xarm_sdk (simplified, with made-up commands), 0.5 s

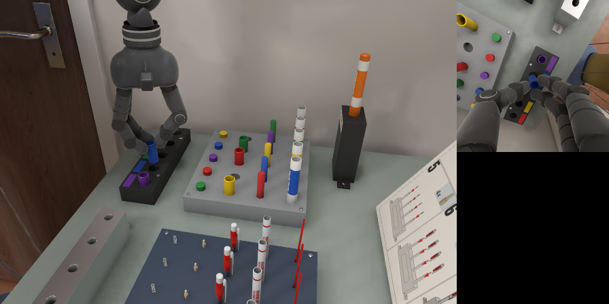R 536 9 57, -4 -3 -100, -100 -9 4, 5, tips 0 -16 176, 15 17 178, -15 6 176. Camera 633 -598 418, 6 83 -55, 100 -8 -1
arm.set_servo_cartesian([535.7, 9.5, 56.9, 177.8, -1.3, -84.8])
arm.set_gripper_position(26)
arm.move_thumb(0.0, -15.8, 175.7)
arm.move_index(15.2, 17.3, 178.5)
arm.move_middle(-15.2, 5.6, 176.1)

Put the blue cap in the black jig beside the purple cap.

arm.set_servo_cartesian([535.3, 9.1, 49.7, 177.5, -1.4, -84.7])
arm.set_gripper_position(0)
arm.move_thumb(0.0, -10.1, 173.5)
arm.move_index(15.2, 9.2, 175.4)
arm.move_middle(-15.2, 5.2, 176.0)
